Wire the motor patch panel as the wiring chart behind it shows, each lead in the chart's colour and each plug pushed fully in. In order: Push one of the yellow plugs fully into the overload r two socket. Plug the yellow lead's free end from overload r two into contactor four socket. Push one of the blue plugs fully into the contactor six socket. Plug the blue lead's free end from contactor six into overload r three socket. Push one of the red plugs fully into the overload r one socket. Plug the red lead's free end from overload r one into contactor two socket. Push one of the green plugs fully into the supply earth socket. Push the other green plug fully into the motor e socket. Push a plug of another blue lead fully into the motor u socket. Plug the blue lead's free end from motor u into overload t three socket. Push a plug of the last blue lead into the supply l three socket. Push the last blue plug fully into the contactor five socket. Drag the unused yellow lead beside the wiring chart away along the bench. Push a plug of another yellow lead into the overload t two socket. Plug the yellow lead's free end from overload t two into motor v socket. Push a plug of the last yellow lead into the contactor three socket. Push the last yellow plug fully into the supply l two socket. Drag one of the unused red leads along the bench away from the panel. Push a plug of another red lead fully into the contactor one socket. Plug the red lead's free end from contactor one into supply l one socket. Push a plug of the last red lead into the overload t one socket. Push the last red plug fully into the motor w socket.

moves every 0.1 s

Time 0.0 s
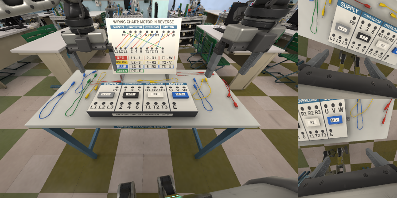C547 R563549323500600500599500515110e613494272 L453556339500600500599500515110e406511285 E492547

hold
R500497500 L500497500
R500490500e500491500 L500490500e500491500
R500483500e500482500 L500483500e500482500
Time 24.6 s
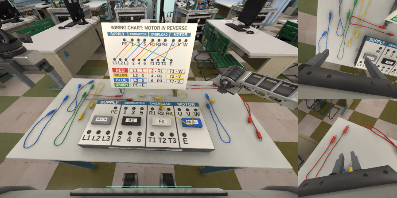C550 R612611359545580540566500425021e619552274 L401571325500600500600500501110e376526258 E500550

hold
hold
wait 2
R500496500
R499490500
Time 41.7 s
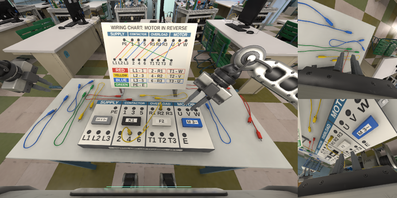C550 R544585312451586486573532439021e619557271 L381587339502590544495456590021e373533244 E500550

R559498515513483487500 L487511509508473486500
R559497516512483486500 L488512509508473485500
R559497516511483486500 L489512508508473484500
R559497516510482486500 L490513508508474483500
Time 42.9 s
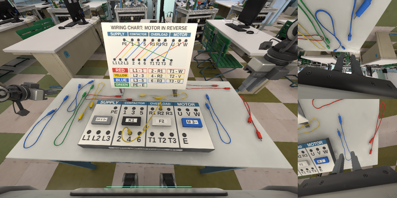C550 R601577327499600500600501501021e626544263 L368605349503567574401490513021e373536243 E500550

R501497501500499499500 L494520504505487487500
R500499500 L496520502503493492500
L497517501501497496500
L499511500
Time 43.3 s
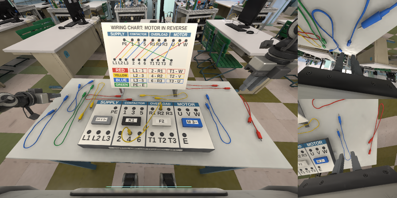C550 R601576327500600500600500502021e626544264 L366612349502564576400500503021e373538247 E500550

L500505500
L501502500
hold
hold
L500500500
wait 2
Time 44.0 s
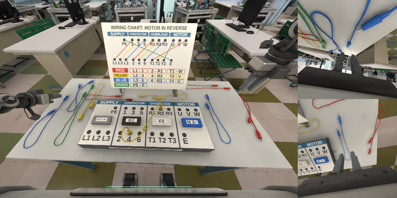C550 R601576327500600500600500501021e626544264 L367613349502564576400500503021e373539247 E500550

L500504503
L500510507
L501517512
L501523515500501500500
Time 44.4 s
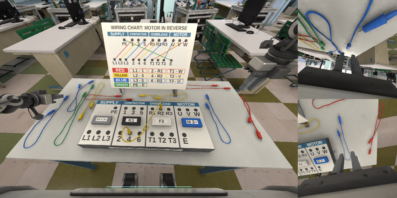C550 R601576327500600500600500501021e626544264 L367617352503564576400500503021e374542251 E500550

L501523513
L500521508
L500513504
L500507501
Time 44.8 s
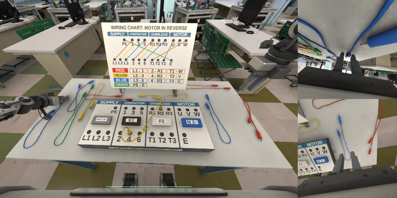C550 R601576327500600500600500501021e626544264 L367626356503565576400500504021e377550255 E500550

hold
hold
hold
L499503500500500500479
hold
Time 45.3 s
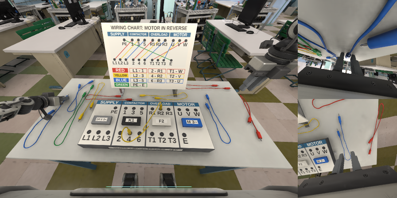C550 R601576327500600500600500501021e626544264 L367626356503564577400500504021e377550255 E500550

hold
hold
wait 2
L500499500
L500495500
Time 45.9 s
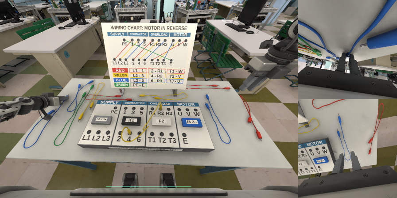C550 R601576327500600500600500501021e626544264 L367625356503564577400500504012e377550255 E500550

L503485500498500500500
L506477498497500500500
R500500500 L508474496496500500500
L510476495494500500500
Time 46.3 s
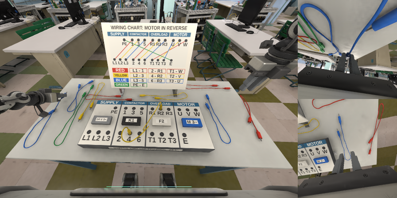C550 R601576327500600500600500501021e626544264 L369617355503567574400500504012e375541255 E500550

L511476494493500500500
L516471492491500500500
L523463489487500500500
L529460486484499501500
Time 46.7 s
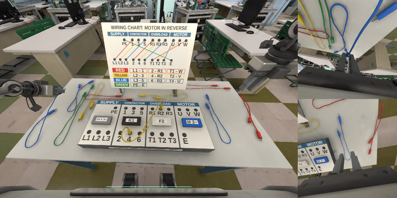C550 R601576327500600500600500501021e626544264 L375607353503575566400500505012e374534251 E500550

L534462484483499501500
L538470482482500501500
L543478480482501500500
L548487478482500500500
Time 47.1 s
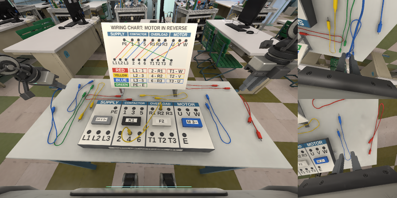C550 R601576327500600500600500501021e626544264 L389593346502589546400500504012e374530251 E500550

L552495476482500500500
L554500476482500500500
L555501475482500500500
L555501475482500500500
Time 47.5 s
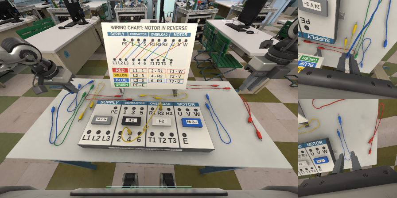C550 R601576327500600500600500501021e626544264 L414591334501598519400501503012e377527262 E500550

L554501475482501500500e518489535
L554501475482501500500e522488537
L554500475483500501500
L554500475483500501500
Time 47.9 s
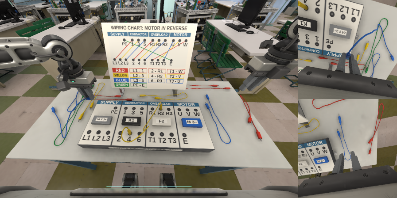C550 R601576327500600500600500501021e626544264 L437591324500600493400500503012e386523278 E500550

L553499475482500500500
L553499476482500500500
L553499475483499500500
L554498475483499501500e541503531
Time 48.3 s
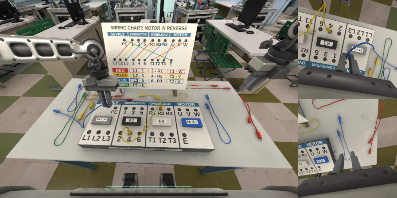C550 R601577327500600500600500501021e626544264 L457591315499596471400500503012e401523293 E500550

L553498475483500501500e545504529
L551501477483500500500e544510525
L547505478484500500500e541514520
L540512482486500500500
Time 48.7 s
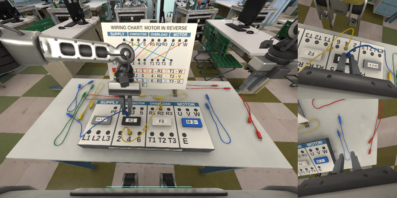C550 R601576327500600500600500501021e626544264 L482591304498584445400500503012e419527304 E500550

L531519486489500500500
L519525491493499500500
L509528495497499500500
L503525495
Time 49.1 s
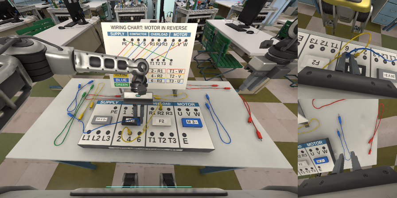C550 R601576327500600500600500501021e626544264 L491600299499577436400500502012e429535308 E500550

L501519493500500500500
L500511492
L499505491
L499502492
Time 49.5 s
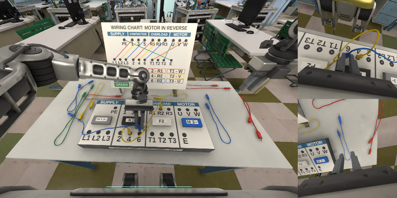C550 R601576327500600500600500501021e626544264 L491606297498577436400500502012e429538307 E500550

L500500495
L500500497
hold
hold
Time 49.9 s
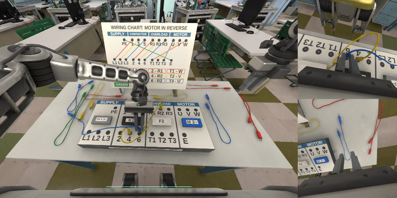C550 R601576327500600500600500501021e626544264 L491606294499577436400500502012e429538307 E500550

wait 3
L500500499501500500500
L500501499502500500500
L500503499
L500504500
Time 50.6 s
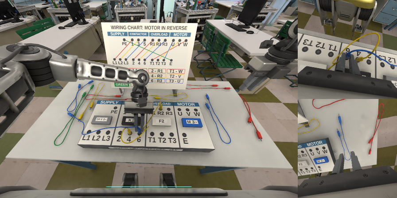C550 R601576327500600500600500501021e626544264 L491607294499578437400500502012e428538307 E500550

L500506500
L500506500
L500506500
L500507500
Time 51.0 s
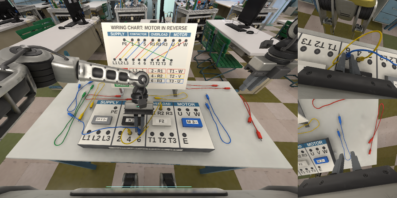C550 R601576327500600500600500501021e626544264 L491608294498578437400500502012e429539307 E500550

L500509500
L500509500
L500510500
L500512500
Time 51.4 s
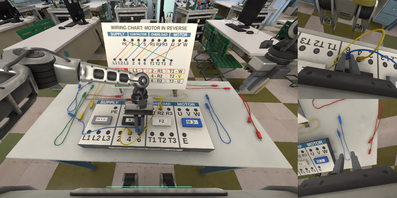C550 R601576327500600500600500501021e626544264 L491610295498577436400500503012e429540308 E500550

L500513500
L500515500
L500515500
L500516500
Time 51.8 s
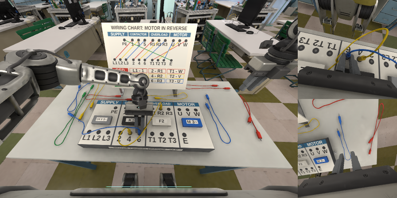C550 R601576327500600500600500501021e626544264 L491611295498576436400500503012e430541308 E500550

L500519500
L500501501501500500500
L500501500502500500500
hold
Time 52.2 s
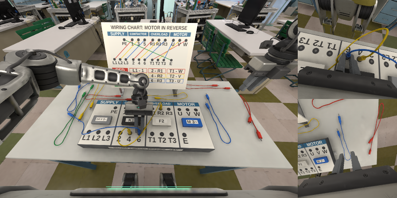C550 R601576327500600500600500501021e626544263 L491611294498576435400500503012e429541307 E500550

hold
R500500500
hold
L501501500502499500500
L501500500
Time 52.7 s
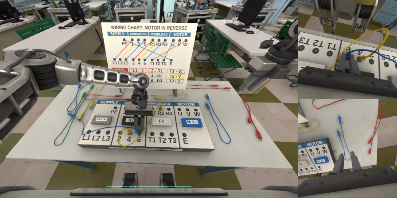C550 R601576327500600500600500501021e626544264 L491611294498577436400500503012e429541307 E500550

L501499500
hold
hold
L501499500501500500510
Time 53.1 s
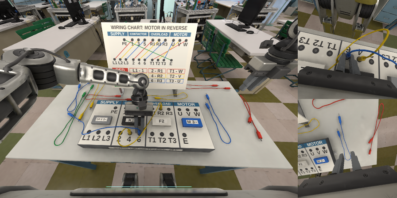C550 R601576327500600500600500501021e626544264 L491611294499578437400500503012e429541307 E500550

L501499500500500500509
hold
hold
hold
hold
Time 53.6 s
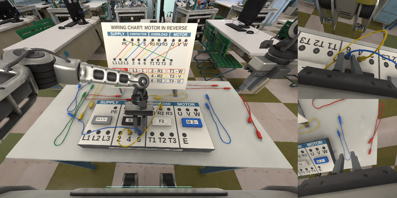C550 R601576327500600500600500501021e626544264 L492610294499578437400500503021e429540307 E500550

L499498502
L499495504
L499488508501500501500
L497482512502499502500
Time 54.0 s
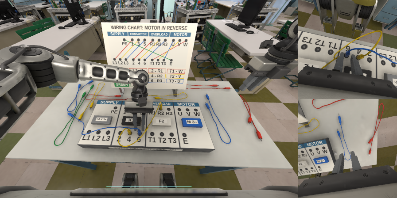C550 R601576327500600500600500501021e626544264 L491608296498578437400500503021e429539307 E500550

L492475514504498506500
L484470515506496509500
L475469514510494513500
L465473513513492517500
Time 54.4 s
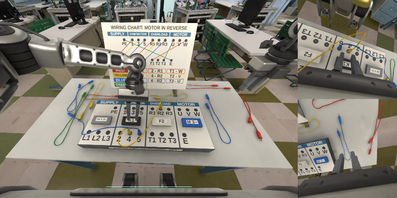C550 R601576327500600500600500501021e626544264 L483595303490584447401484494021e426528307 E500550

L456480512515491519500
L449486512517490519500
L444493512519489519500
L442497512520489518500e472477481
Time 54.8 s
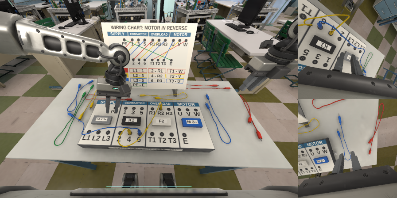C550 R601576327500600500600500501021e626544264 L460590307472590467412462472021e415516301 E500550

L441500513520489516500e472480479
L441500513521489515500
L441500513523489514500
L441500513524489513500e466504474
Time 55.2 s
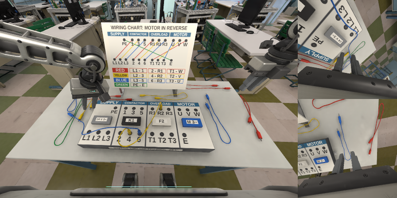C550 R601576327500600500600500501021e626544264 L435589313456589490428458445021e403509291 E500550

L442501513524489512500e463512472
L444505513525489510500e463520470
L448511513526490509500e467527471
L452519511526491508500e471535472
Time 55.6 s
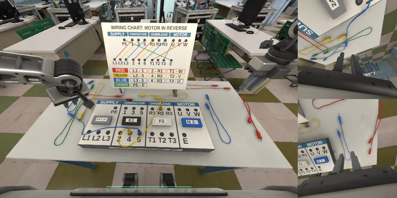C550 R601576327500600500600500501021e626544264 L412593318444582514443474422021e388517278 E500550

L459527510524492506500e478536476
L467533509522493504500e485534482
L476535507518495503500e492528490
L483533504514496502500
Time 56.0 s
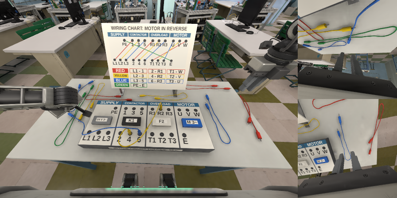C550 R601577327500600500600500501021e626544264 L399606321437571531452496412021e381531270 E500550

L490526502508498501500
L496518502
L499511501501500500500e501508501
L500505500e499509497
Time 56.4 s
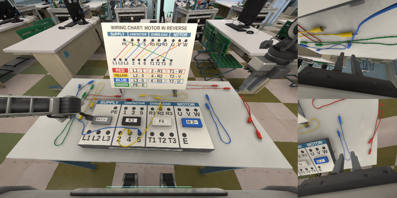C550 R601577327500600500600500501021e626544264 L397613321436569533454500411021e381536271 E500550

Le499506497
hold
hold
L500500500
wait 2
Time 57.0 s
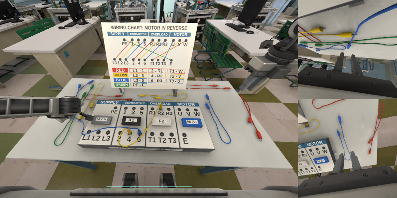C550 R601576327500600500600500501021e626544264 L397613321436569533454500411021e381537270 E500550

L497504501
L493508503
L487515506
L485521507
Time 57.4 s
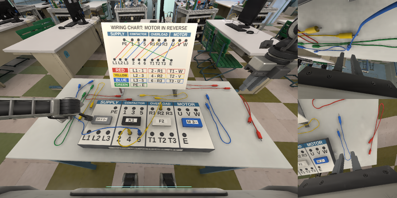C550 R601576327500600500600500501021e626544264 L393618323436569533454500411021e381538270 E500550

L487522506
L491518504
L496512502
L499507500
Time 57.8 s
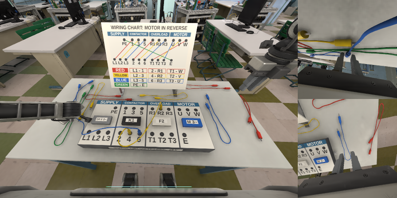C550 R601576327500600500600500501021e626544264 L390624324436569533454500411021e382541271 E500550

hold
hold
L500500500500500500491
hold
hold
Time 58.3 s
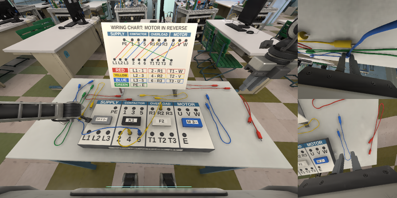C550 R601576327500600500600500501021e626544264 L390625324436569533454500411013e382541271 E500550

L500500500500500500497
hold
L500498501
L499497501500500500496
L497498501500500500509
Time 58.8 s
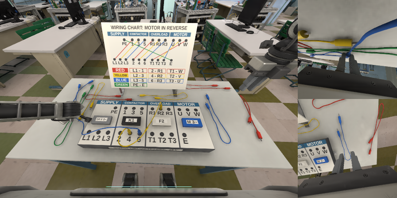C550 R601576327500600500600500501021e626544264 L390624325436569533454500411013e382541271 E500550

L496500502e501497502
L495501503
L496503503
L498504501
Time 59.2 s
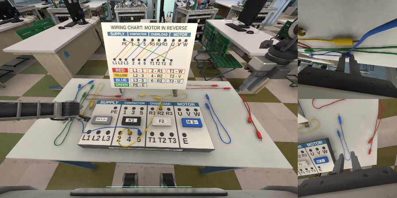C550 R601576327500600500600500501021e626544264 L388625326436569533454500411013e382540271 E500550

L499503500
L500504500
L500505500
hold
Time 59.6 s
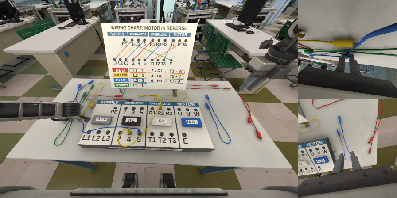C550 R601576327500600500600500501021e626544264 L388626326436569534454500411014e382541272 E500550

hold
L499504500499500500490
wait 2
L499504500500500499500
hold
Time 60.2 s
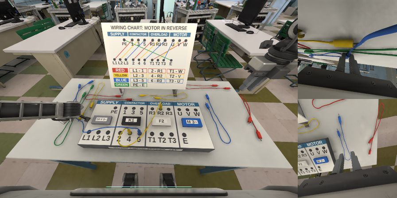C550 R601577327500600500600500501021e626544264 L388626326436569534454500411012e382541272 E500550

hold
L500499500
L500494499
L503481500498500499500
L508470500496500498500
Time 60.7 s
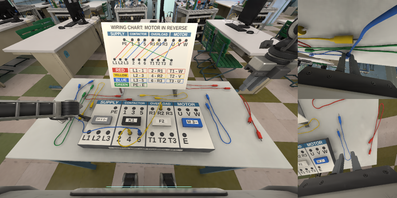C550 R601576327500600500600500501021e626544264 L389622326436570533454499411012e381539270 E500550

L517463500493501495500
L524459500490501493500
Re500499500 L530456499487501492500e502480504
L534457499486502491500e505479509
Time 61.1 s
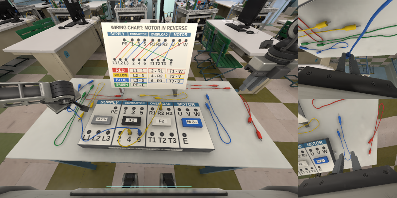C550 R601576327500600500600500501021e626544264 L396607326442578525453493412012e380532268 E500550

L539461499486502490500
L542468499486502489500
L548478500486503489500
L553488500486503488500
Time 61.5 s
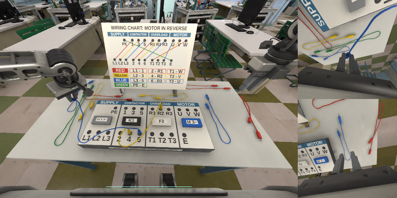C550 R601577327500600500600500501021e626544264 L416591325458590508447483417012e385526276 E500550

L557496500486503488500e526494532
L559500500487503488500e529496532
L561501500487503488500e531500531
L561502500487503487500e531504528
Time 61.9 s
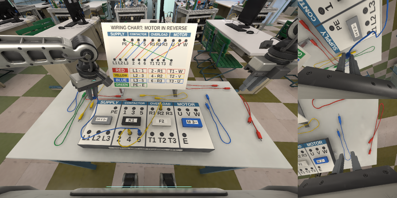C550 R601577327500600500600500501021e626544264 L441590326474596491439477424012e397524290 E500550

L560501500488503486500
L560500500489503486500
L560500500489503486500
L560500500489503486500
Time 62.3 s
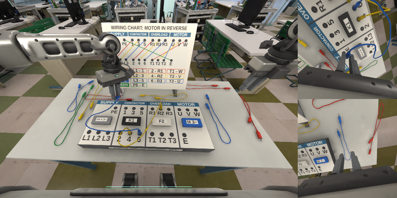C550 R601577327500600500600500501021e626544264 L467590326493597475431477431012e411528300 E500550

L560500501490503486500
L560499501491503485500
L561499501491503485500
L560499500491503485500
